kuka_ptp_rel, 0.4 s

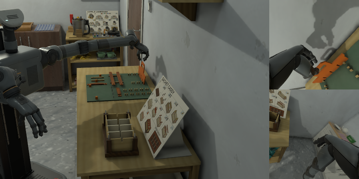R joints 25 65 5 124 62 -98 35, 535 -335 274, 0 0 -100, 100 0 0, 96, tips 17 -13 122, 29 106 123, 6 107 125, -18 107 121. L joints 1 87 10 53 63 -61 -2, 365 887 189, -22 25 -94, -78 -62 2, 16, tips 17 -31 124, 25 -63 125, 6 -63 125, -13 -40 67. Torso joints 539. Base. Camera 1363 -1011 879, -45 80 -40, 87 49 2

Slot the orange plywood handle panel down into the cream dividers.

L: PTP_REL {A1 10.71, A2 -2.23, A3 -7.65, A4 -10.06, A5 0.04, A6 2.96, A7 -6.61}
L: GRIP(15.8)
